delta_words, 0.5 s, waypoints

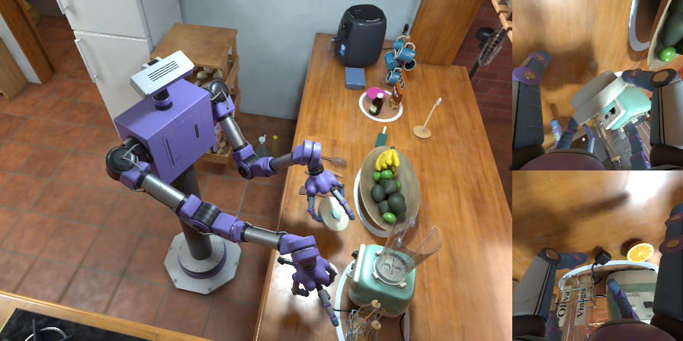R 219 1238 457, 27 96 -11, 91 -22 36, 62, tips 0 -41 179, 145 0 159, 0 41 179, -145 0 159. L 299 1177 758, 36 84 -42, 76 0 65, 115, tips 0 71 179, 115 0 177, 0 -63 179, -116 0 177. Camera 2275, 0 77 63, 100 0 0

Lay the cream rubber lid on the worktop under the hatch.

R right 0 open 1t500500500i502500499m500500500r498500499 L left 2 down 91 away 3 tipaway 4 tipleft 4 close 15t500489499i500500500m499516497r500500500
